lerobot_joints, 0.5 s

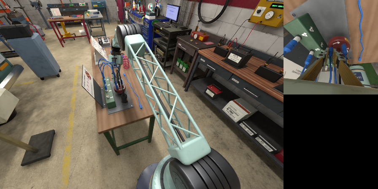R joints -2 67 51 16 91 27, 916 128 930, -48 26 -83, -48 -88 0, 18. Torso joints 154. Camera 55 181 1585, 65 -25 -72, -36 -93 0
{"j1.pos": -2.1, "j2.pos": 66.9, "j3.pos": 51.4, "j4.pos": 16.3, "j5.pos": 91.2, "j6.pos": 26.8, "grip.pos": 10, "t1.pos": 154.4}

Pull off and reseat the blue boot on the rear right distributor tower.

{"j1.pos": -2.1, "j2.pos": 65.6, "j3.pos": 50.9, "j4.pos": 16.3, "j5.pos": 92.8, "j6.pos": 27.3, "grip.pos": 0, "t1.pos": 154.5}
